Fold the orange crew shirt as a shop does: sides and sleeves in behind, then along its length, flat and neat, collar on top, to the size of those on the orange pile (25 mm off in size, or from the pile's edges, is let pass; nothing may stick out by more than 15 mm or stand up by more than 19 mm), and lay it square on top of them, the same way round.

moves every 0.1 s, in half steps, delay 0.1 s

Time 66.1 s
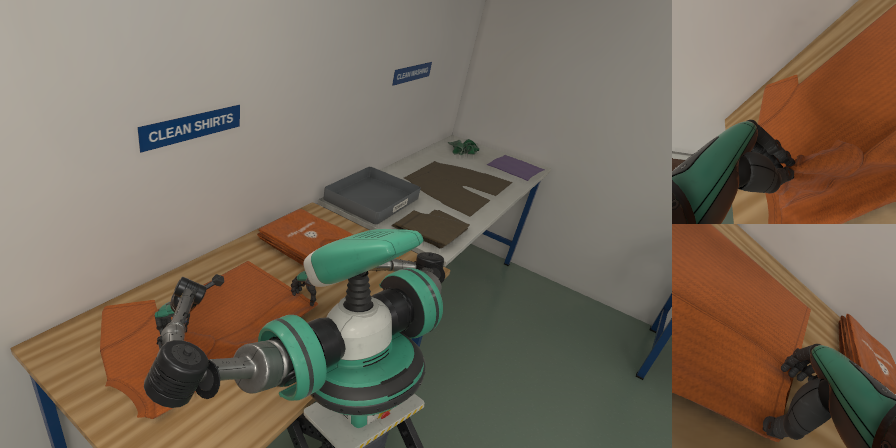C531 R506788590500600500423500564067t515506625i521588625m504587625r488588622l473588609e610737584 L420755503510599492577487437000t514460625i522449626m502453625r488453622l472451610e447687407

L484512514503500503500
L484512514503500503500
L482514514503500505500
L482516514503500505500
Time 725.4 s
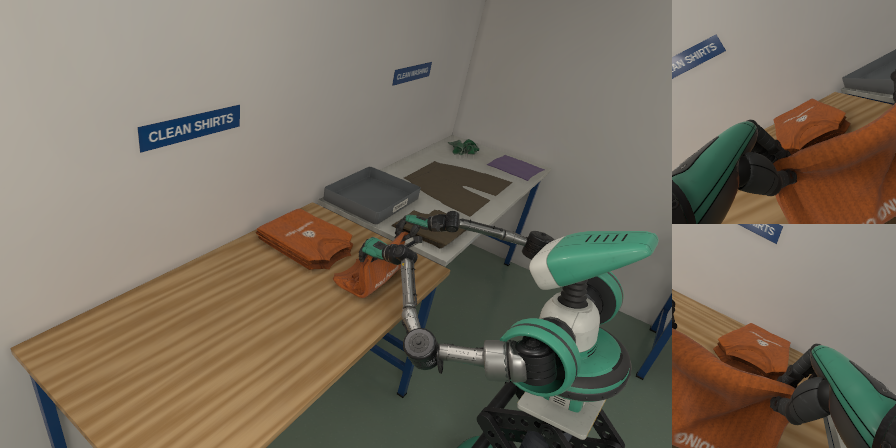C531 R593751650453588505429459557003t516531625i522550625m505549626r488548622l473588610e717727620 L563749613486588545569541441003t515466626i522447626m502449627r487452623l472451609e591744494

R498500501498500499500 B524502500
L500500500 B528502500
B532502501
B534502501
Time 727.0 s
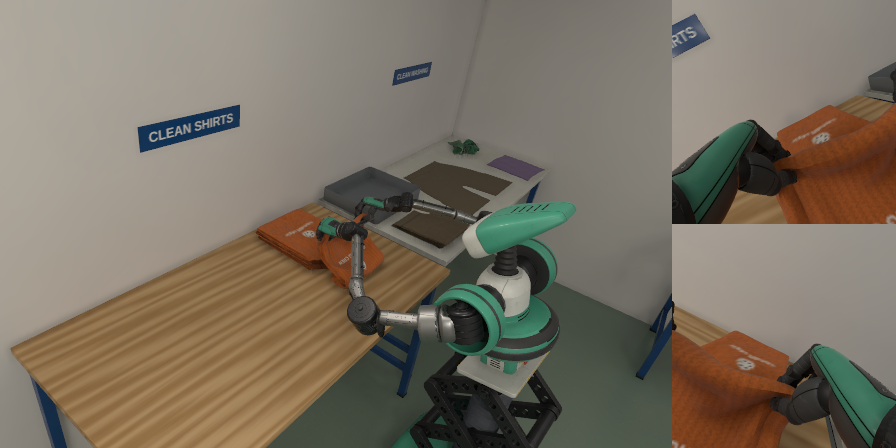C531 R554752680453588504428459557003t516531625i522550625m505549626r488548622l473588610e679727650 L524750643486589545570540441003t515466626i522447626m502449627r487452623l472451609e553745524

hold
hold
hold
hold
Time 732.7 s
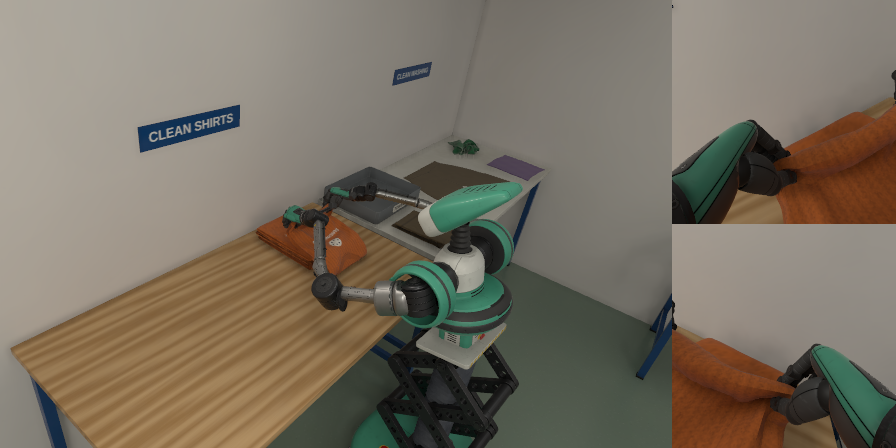C531 R520758708453588504428459557003t516531625i522550625m505549626r488548622l473588610e645729673 L490756671486589544570540441003t515466626i522447626m502449627r487452623l472451609e525746551

B531501500
B528501500
B523501500
B517501499
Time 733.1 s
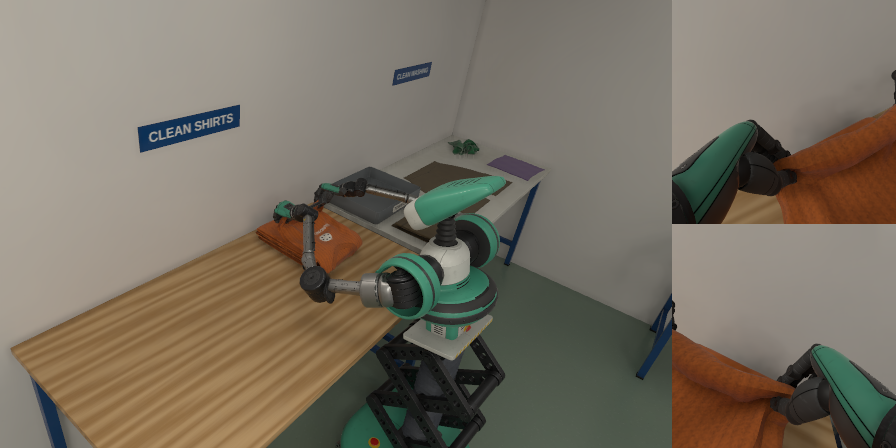C531 R511758715453588504428460557003t516531625i522550625m505549626r488548622l473588610e635729681 L481756679486589544570540441003t515466626i522447626m502449627r487452623l472451609e516746559

B509500500
hold
hold
hold
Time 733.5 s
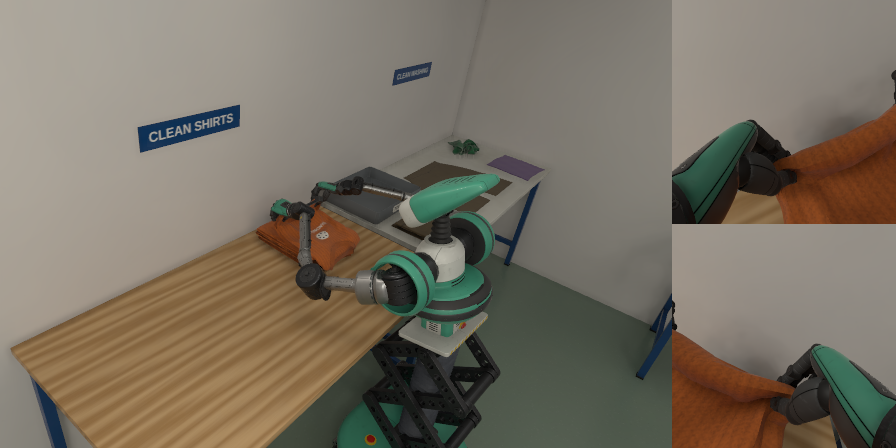C531 R508758718453588504428459557003t516531625i522550625m505549626r488548622l473588610e632729684 L478756681486589544570540441003t515466626i522447626m502449627r487452623l472451609e512746562

hold
hold
hold
hold
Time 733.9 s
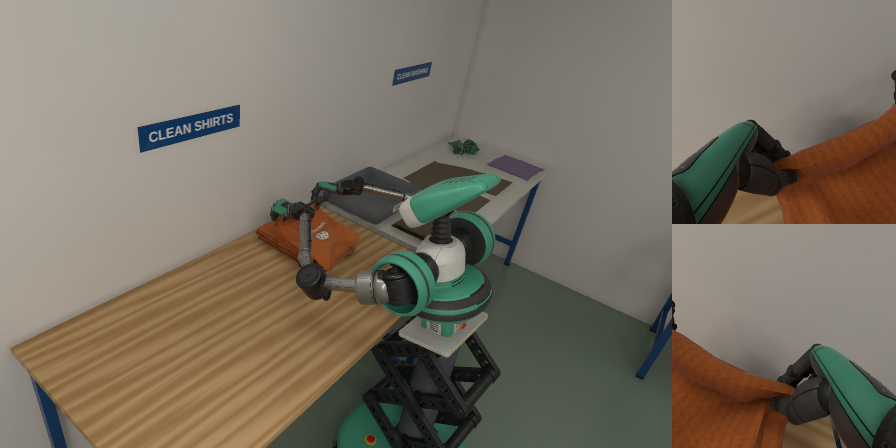C531 R508758718453588504428459557003t516531625i522550625m505549626r488548622l473588610e632729684 L478756681486589544570540441003t515466626i522447626m502449627r487452623l472451609e512746562

hold
R498502501 L498502501
R495508503 L495508503
R495512503 L495510505
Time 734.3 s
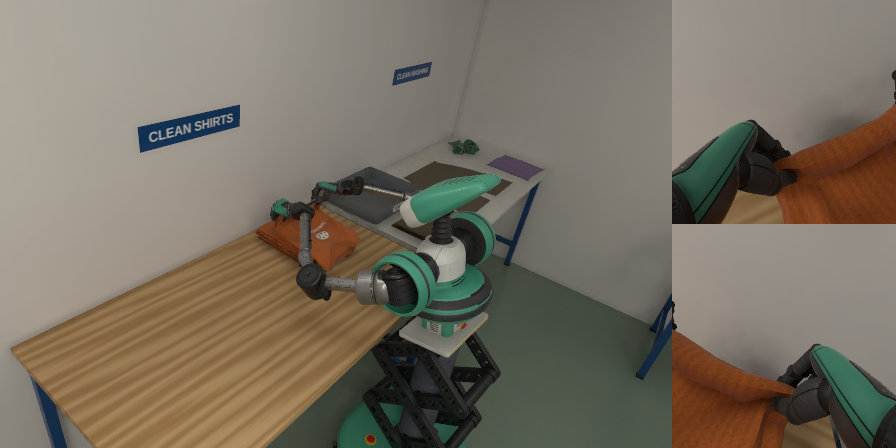C531 R508758718453588504428459556003t516531625i522550625m505549626r488548622l473588610e632729684 L478756681486588545570540441003t515466626i522447626m502449627r487452623l472451609e512746562

R495510505 L495510505
R495510505 L495510505
R493510504 L493512504
R492512506 L492512506
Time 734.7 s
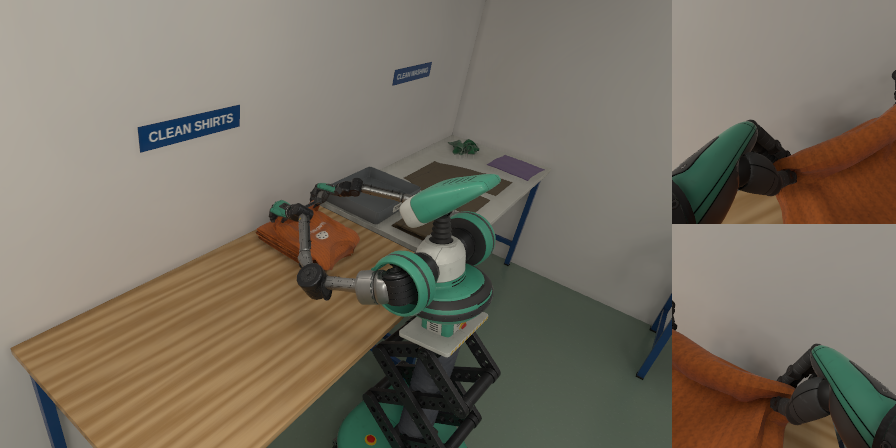C531 R507760719453588504428459557003t516531625i522550625m505549626r488548622l473588610e630730684 L477759682486589544570540441003t515466626i522447626m502449627r487452623l472451609e513746563

R490512508 L492512508
R489514510 L490512508
R489514510 L488512507
R489514510 L487512509
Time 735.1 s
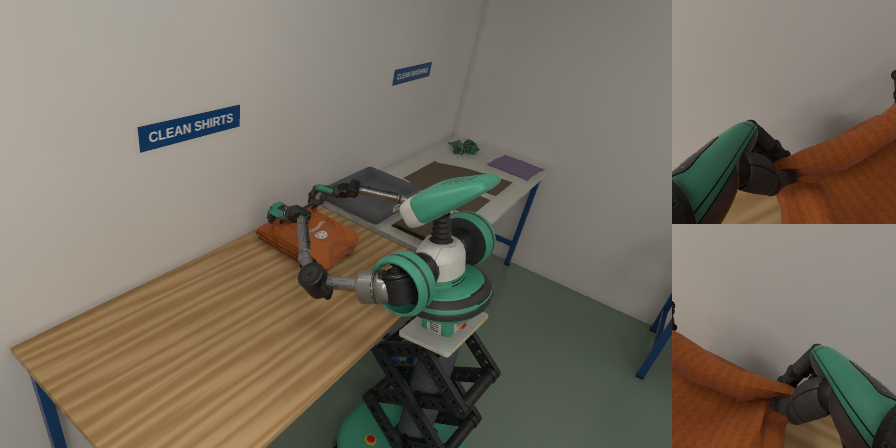C531 R505763720453588504428459556003t516531625i522550625m505549626r488548622l473588610e627731683 L475761684486589544570540441003t515466626i522447626m502449627r487452623l472451609e514746564

R487512511 L487512511
R485512511 L485510511
R486510513 L483510510
R485510511 L485510511
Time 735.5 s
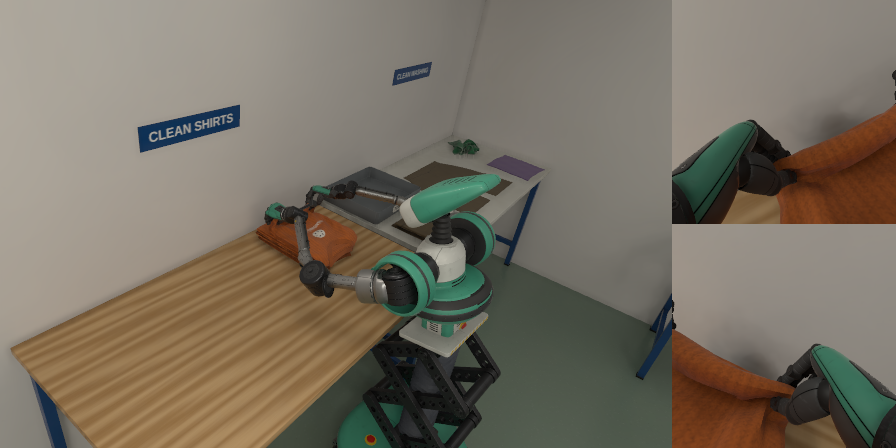C531 R502766722454588504428460556003t516531625i522550625m505549626r488548622l473588610e624732681 L472764686487589544570540441003t515466626i522447626m502449627r487452623l472451609e515746567

R485508511 L484508512
R485506511 L485506511
R487504511 L485504511
R487502511 L485504509
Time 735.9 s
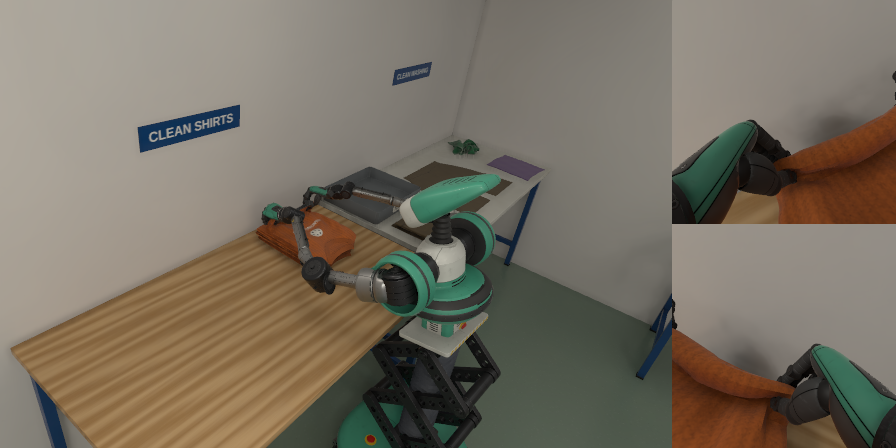C531 R499768725454588504428460556003t516531625i522550625m505549626r488548622l473588610e619732679 L469766688487589544570540441003t515466626i522447626m502449627r487452623l472451609e516744570

R487502509 L487502509502498501500
R490502508 L489502510
R490502508 L490500508
R492502508 L490500508
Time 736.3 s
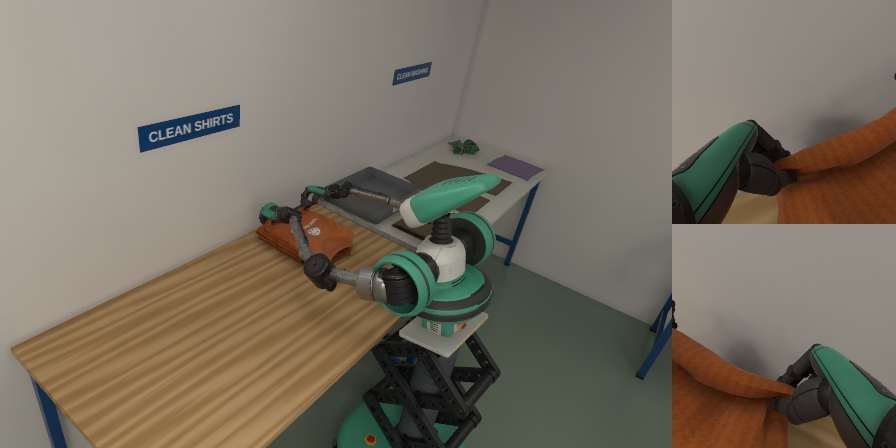C531 R497768726453588504428460556003t516531625i522550625m505549626r488548622l473588610e614732677 L466767690486588545570540441003t515466626i522447626m502449627r487452623l472451609e518743573

R492502506 L490498506
R495500505
hold
L502500501
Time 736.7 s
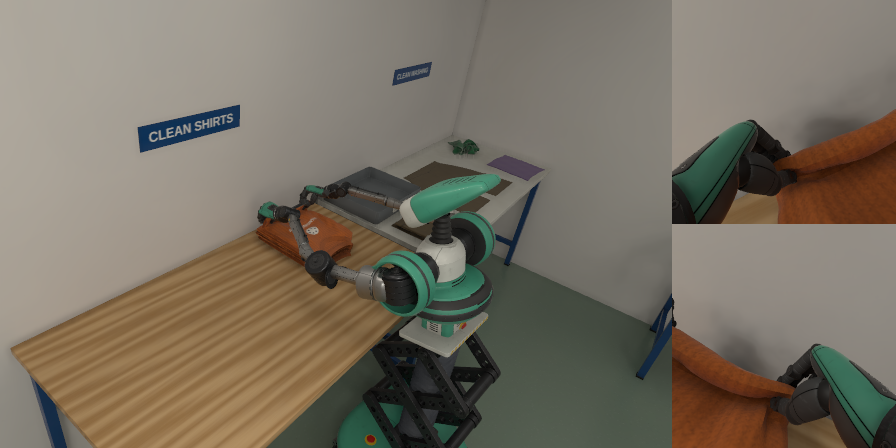C531 R495768728453588504428460556003t516531625i522550625m505549626r488548622l473588610e611732675 L465766691486588545570541441003t515466626i522447626m502449627r487452623l472451609e519741575

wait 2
L500500500
hold
L499500502
L499500502
hold
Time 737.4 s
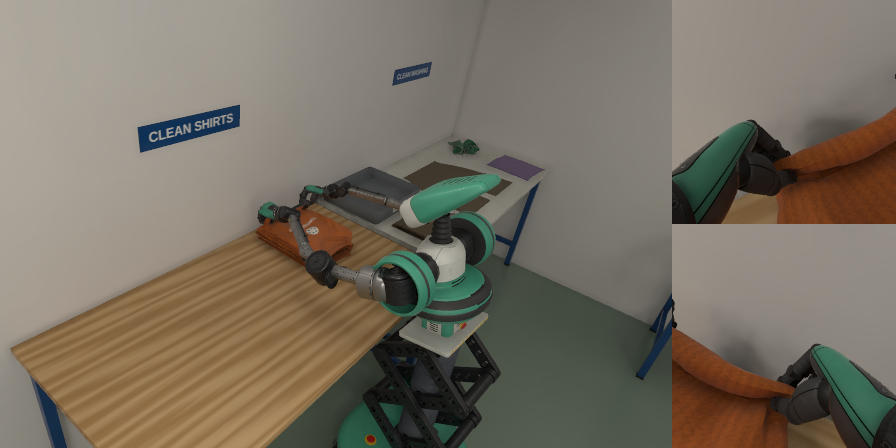C531 R495768728453588504428459556003t516531625i522550625m505549626r488548622l473588610e611732675 L465767692486588545570541441003t515466626i522447626m502449627r487452623l472451609e519741575

hold
R498500501 L498500501
R495500503 L496500501
R495498505 L493498502
R495498503 L493498502
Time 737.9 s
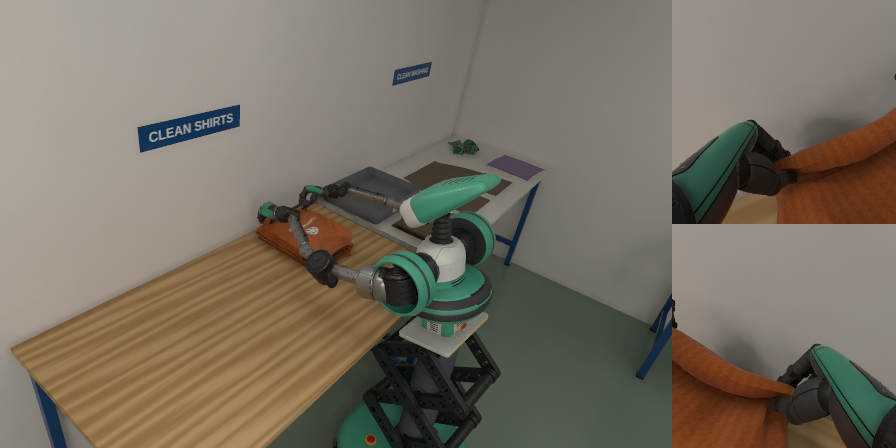C531 R495768728454588504428459556003t516531625i522550625m505549626r488548622l473588610e610732674 L465767692486588545570541441003t515466626i522447626m502449627r487452623l472451609e519741576

hold
R498500501
hold
hold
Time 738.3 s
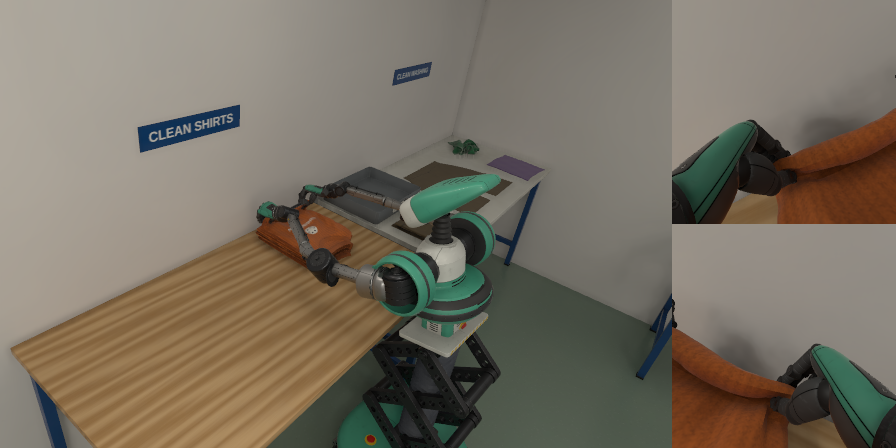C531 R494768729454588504428459556003t516531625i522550625m505549626r488548622l473588610e608732673 L464767692486588545570541441003t515466626i522447626m502449627r487452623l472451609e520740577

hold
R500498500501500502500t502531487i497485493m499494496r499502501 L498498499501500502500t503465485i497517493m503509495r500498500l499497501
R500496500503500505500t500512495i499502499m498509499r499510501l499500500 L498496501503500505500t501487495i499497500m501494499r499487501l497488502
R498496501505500505500t499490499i500524502m499528502r499527501l500497500 L498496501503500505500t500511499i499480500m500475501r498473500l498475501
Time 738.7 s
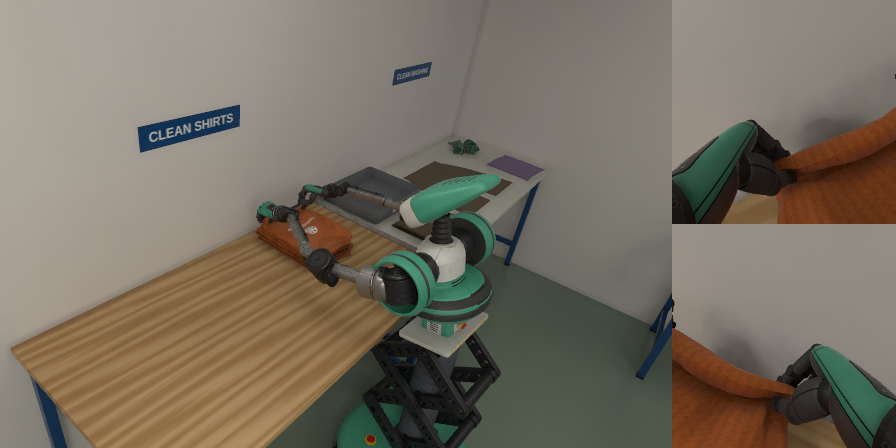C531 R494768729453588505428458556003t516532625i524550626m504550626r487549622l472588610e608732673 L464767692485588545570542441003t515466626i522447626m504448627r487450623l471449610e520740577

R497496503505500505500t499481500i498525500m500528500r499528500l501495500 L498496501505500505500t499522499i499476499m500478499r500475499l501474500
R498496501503500505500t499476500i498525498m501521499r500522500l501498499 L498496501t499526499i499479498m501478498r501485499l502483499
R499496502503500505500t500487500i498513498m500508498r501508499l500501498 L498498501503500505500t500515499m501490498r502491499l502491499
R498496501503500505500t500496500i499505500r501503499 L499496504505500505500t500504499m500496499l501494499
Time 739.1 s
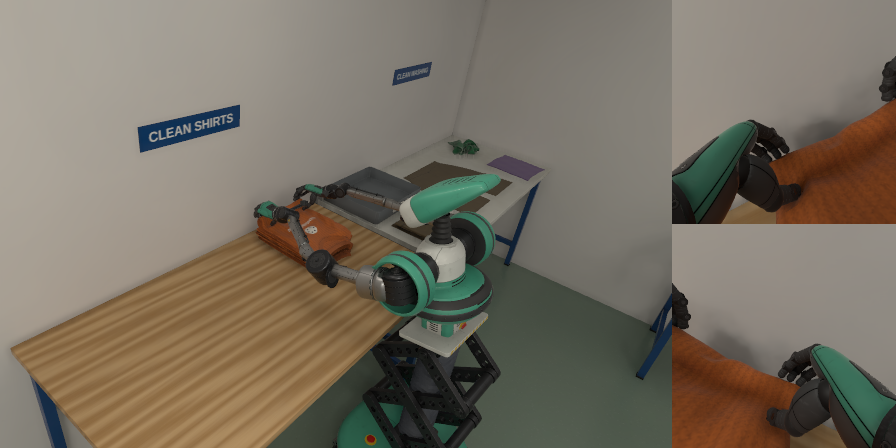C531 R493767729450586507430454555050t515514624i521578625m504580625r486579623l473580611e609733674 L463766693483586547568545443050t515486624i521422626m504421626r487424622l471422611e520741576

R498496501505500505500t500501500 L498496501505500505500i500499500l501496499
R496494501 L498496501503500503500t500499500
R497494503503500503500 L496496501503500503500
R495494503503500505500 L497496503503500505500
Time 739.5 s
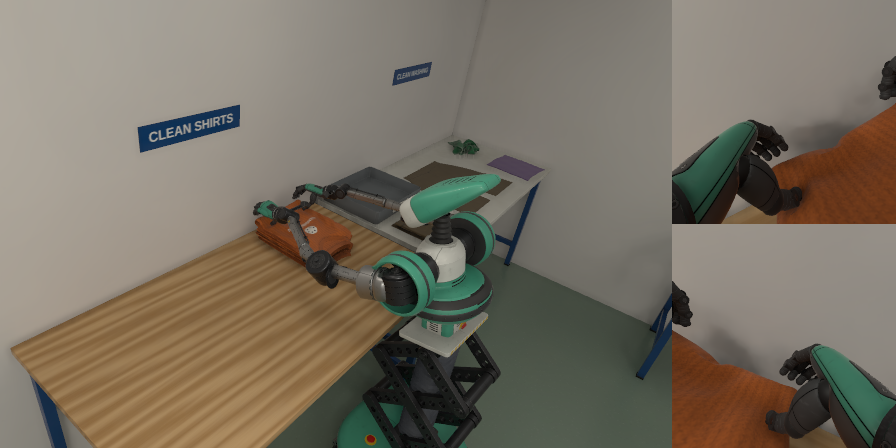C531 R492767730447584509431451554053t515513624i521580626m504581625r487581622l473583609e609733674 L462765693480585550567549444053t515487624i521419625m504419625r487419622l472418609e520741576

R497496503505502505500 L497494503503500505500
R497496503 L497494503503500505500
R499494504503500505500 L497494503505500503500
R498494501503500505500 L498496501505500503500
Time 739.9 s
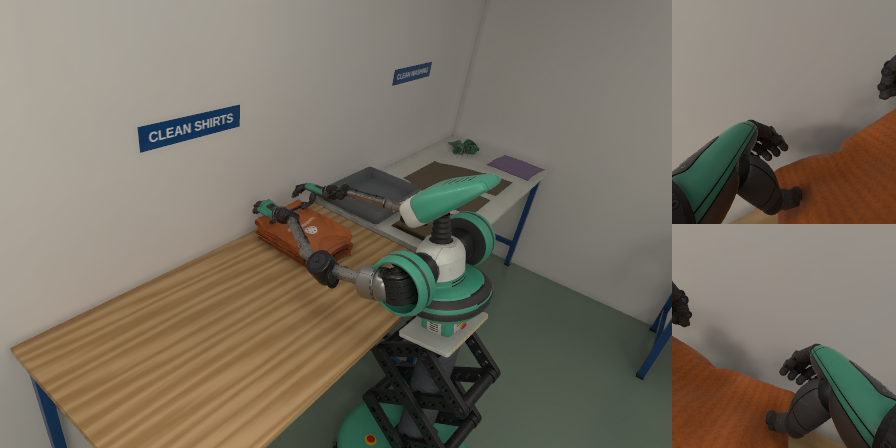C531 R491766731445583511433448553052t515513624i521580626m504581625r487581622l473583609e609734673 L461764694477583552565552445053t515487624i521419625m504419625r487419622l472417609e520741576

R497496503503500503500 L498496501503500503500
R495494503503500503500 L497494503503500505500
R497492503503500505500 L497492503
R498496499503500505500 L498494501503500503500
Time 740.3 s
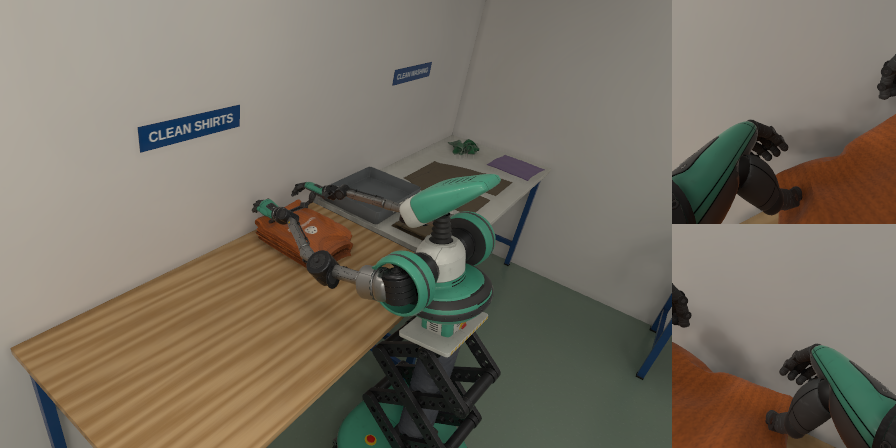C531 R491765731442581513435445552052t515513624i521580626m504581625r487581622l473583609e608734673 L460763695475581554564555446053t515487624i521419625m504419625r487419622l472417609e520742576

R500498500503500503500 L499496502503500503500
R500498500 L500498500
hold
hold
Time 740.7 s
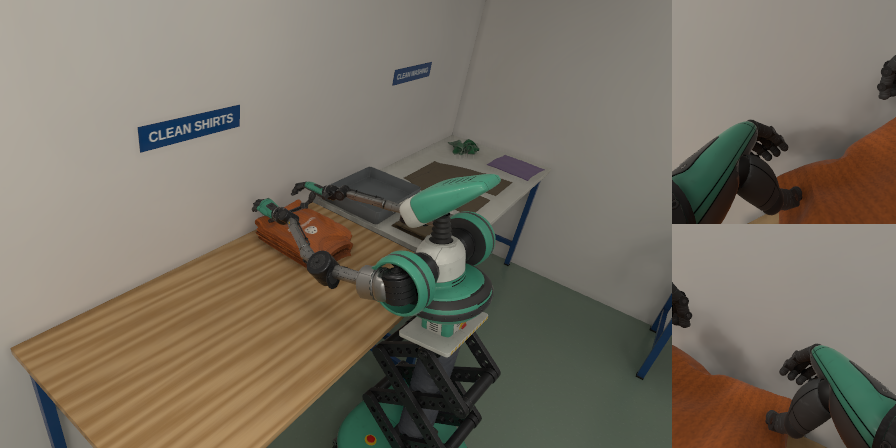C531 R490764732441579514436443551052t515513624i521580626m504581625r487581622l473583609e609734673 L460763695474579555563557447053t515487624i521419625m504419625r487419622l472417609e520742577

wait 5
R502482499 L503482497
R505466497 L503466495
R509458498e520480518 L504458491
R511462497e521482516 L505464489e483488485
